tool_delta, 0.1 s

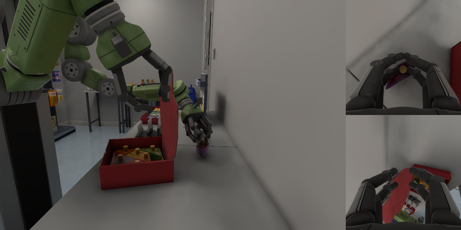R -39 54 384, 44 85 29, -85 50 -17, 24, tips 18 -20 146, 18 20 147, -18 20 147, -18 -20 146. L 123 247 680, 38 66 -65, -86 0 -51, 0, tips 18 8 146, 18 -5 146, -18 -14 147, -18 14 147. Base. Camera 1083, 0 23 97, 100 -1 0

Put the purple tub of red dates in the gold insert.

R500500500500500500501t500500500i500500499m500500501r500500500 L512534490481500516500t500498499i500504498m500506498r500494497
